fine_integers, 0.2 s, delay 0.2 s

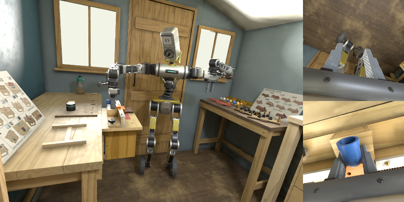R 512 -426 957, 0 0 -100, -96 -29 0, 28. L 337 270 1093, 1 0 -100, 51 -86 1, 42. Base. Camera 1449 -204 1251, -97 3 -25, 1 100 10
51164,-42560,95728,-25247,18634,10,2779,33682,26987,109268,30278,8237,99,4165,0,0,0

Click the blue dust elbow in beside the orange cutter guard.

51160,-42577,95927,-25341,18543,202,4579,33666,26990,109233,30279,8237,101,4165,-4,-4,-3
